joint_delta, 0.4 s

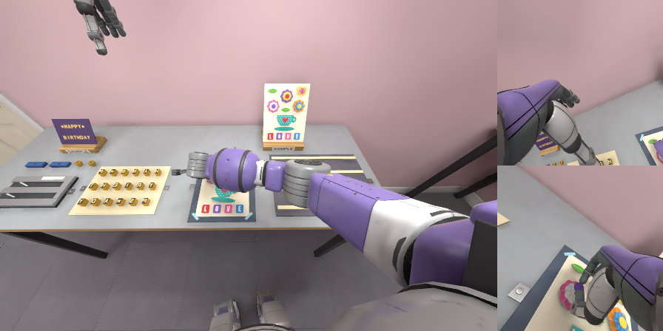R joints 60 2 -80 66 14 -73 83, 510 59 28, 0 0 -100, 98 -19 0, 5, tips 18 32 106, 18 61 108, 6 44 67, -10 41 60. L joints 100 34 -49 85 58 -103 36, 552 182 492, 0 0 -100, -100 0 0, 96, tips 15 12 123, 21 -106 124, 4 -106 125, -13 -107 122. Torso joints 532. Base. Head -11 52. Camera 87 -15 595, 61 -12 -78, -20 -98 0

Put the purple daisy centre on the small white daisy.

R486495495470488532500495t500503499i500497499m500500500r500500500
